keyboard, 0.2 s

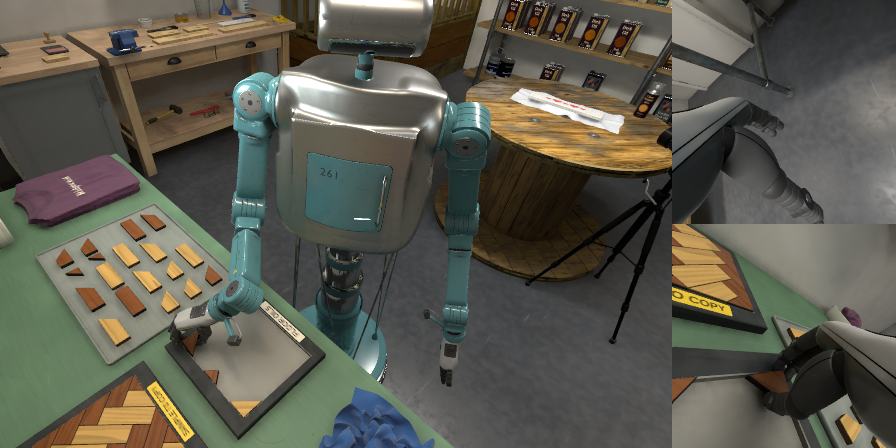R -305 849 498, -22 98 -1, -98 -22 -2, 25, tips 14 26 124, 24 68 125, 6 66 125. L 434 1105 602, 31 91 28, 20 -34 92, 96, tips 15 12 123, 21 -106 124, 4 -106 125. Base. Camera 1680, 4 66 75, 100 -7 0

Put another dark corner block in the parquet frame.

R> r1 s1 x1 thumb 0 -3 0 index 1 3 2 middle 0 3 1
